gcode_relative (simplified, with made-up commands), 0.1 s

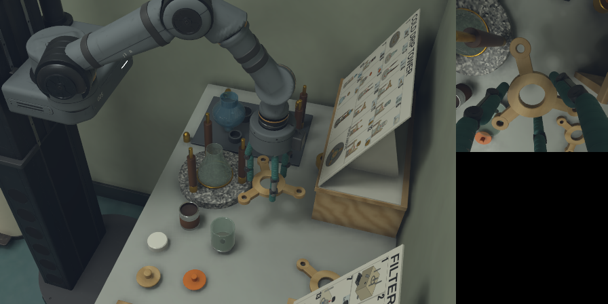R 567 -9 887, 1 0 -100, 57 82 1, 78. Camera 726 -842 1852, -21 67 -72, 95 30 0

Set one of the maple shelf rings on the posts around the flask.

G91 G1 X-2.6 Y-1.7 Z15.1 A0.0 B0.1 C0.7 S72.3
